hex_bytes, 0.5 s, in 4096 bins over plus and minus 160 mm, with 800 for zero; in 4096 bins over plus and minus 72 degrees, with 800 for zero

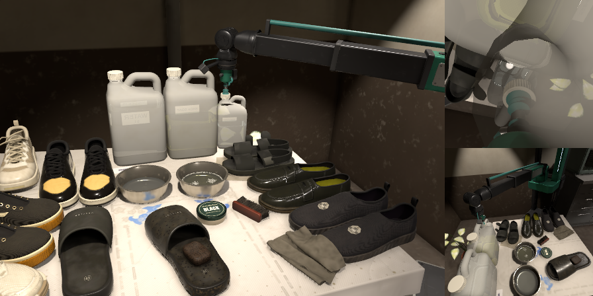R 17 379 1247, -1 100 0, -75 -1 67, 0. Camera 573, 1 42 91, 100 -2 0

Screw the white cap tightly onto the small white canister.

80B80E853805804E0EFFF
